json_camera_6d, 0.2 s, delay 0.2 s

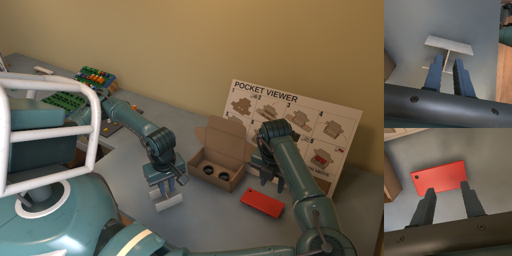R 229 162 820, 15 72 67, 81 30 -50, 40. L -76 185 872, 1 72 69, -89 33 -32, 18. Base. Camera 744, -7 -80 -60
{"right": {"position": [0.229, 0.162, 0.820], "rotation": [0.571, -0.619, 0.540, 0.808, 0.305, -0.505], "gripper": 0.040}, "left": {"position": [-0.076, 0.185, 0.872], "rotation": [0.460, 0.609, -0.647, -0.888, 0.327, -0.324], "gripper": 0.018}, "base": [0.000, 0.000, 0.000]}

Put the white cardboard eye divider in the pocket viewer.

{"right": {"position": [0.229, 0.162, 0.820], "rotation": [0.571, -0.618, 0.540, 0.808, 0.305, -0.505], "gripper": 0.040}, "left": {"position": [-0.085, 0.197, 0.904], "rotation": [0.444, 0.611, -0.655, -0.896, 0.312, -0.315], "gripper": 0.018}, "base": [0.000, 0.000, 0.000]}
